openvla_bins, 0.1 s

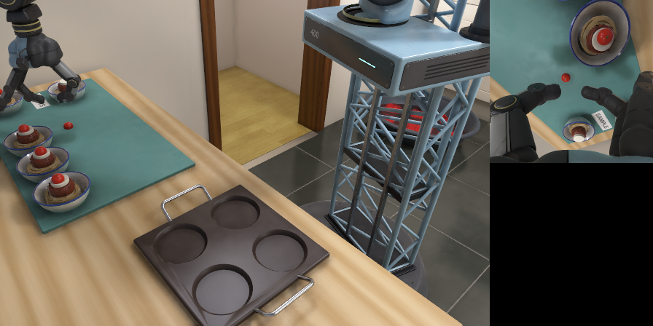R -504 -162 1023, 1 81 58, -100 5 -6, 32, tips 0 -29 158, 30 117 164, 0 27 160, -30 122 159. Base. Camera 552, -1 -81 -59

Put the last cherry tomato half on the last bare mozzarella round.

129 127 130 128 128 128 54 128 128 128 128 128 128 128 128 128 128 128 128 128 128 128
